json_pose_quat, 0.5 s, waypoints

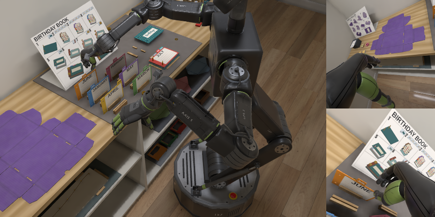R 667 -119 945, 9 -6 -99, 82 -56 11, 15, tips 15 32 124, 21 62 126, 4 62 125, -12 63 121, -27 65 109. L 402 391 1098, 0 -1 -100, -100 0 0, 96, tips 15 12 123, 21 -106 124, 4 -106 125, -13 -107 122, -28 -104 102. Base. Camera 274 1145 1990, 2 -69 -73, -100 -2 -2
{"right": {"position": [0.667, -0.119, 0.945], "rotation": [0.048, 0.882, 0.467, 0.024], "gripper": 0.015, "thumb": [0.015, 0.032, 0.124], "index": [0.021, 0.062, 0.126], "middle": [0.004, 0.062, 0.125], "ring": [-0.012, 0.063, 0.121], "little": [-0.027, 0.065, 0.109]}, "left": {"position": [0.402, 0.391, 1.098], "rotation": [0.002, 0.708, -0.706, 0.002], "gripper": 0.096, "thumb": [0.015, 0.012, 0.123], "index": [0.021, -0.106, 0.124], "middle": [0.004, -0.106, 0.125], "ring": [-0.013, -0.107, 0.122], "little": [-0.028, -0.104, 0.102]}, "base": [0.000, 0.000, 0.000]}

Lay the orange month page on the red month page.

{"right": {"position": [0.667, -0.118, 0.899], "rotation": [0.049, 0.883, 0.467, 0.024], "middle": [0.004, 0.063, 0.126], "little": [-0.028, 0.064, 0.109]}}
